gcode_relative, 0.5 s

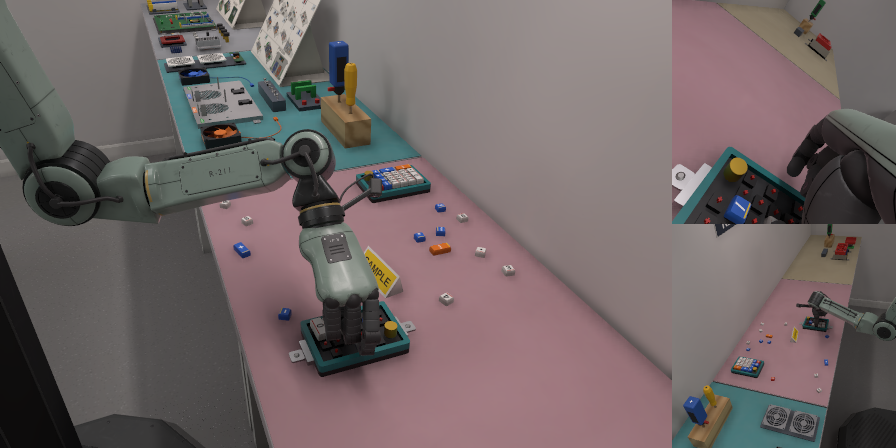R 590 -36 34, 4 -8 -100, 43 -90 9, 32, tips 19 21 131, 21 92 135, 8 52 89, -13 49 80. Base. Camera 647 -620 603, -12 83 -54, 99 14 0

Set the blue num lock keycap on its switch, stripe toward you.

G91 G1 X13.9 Y33.8 Z30.6 A0.2 B-0.1 C6.5 S23.1
M100 (thumb) -0.1 7.2 -3.8
M100 (index) 1.5 -6.1 -3.9
M100 (ring) 0.0 0.0 -1.1
M100 (base) 0.1 0.0 -0.1
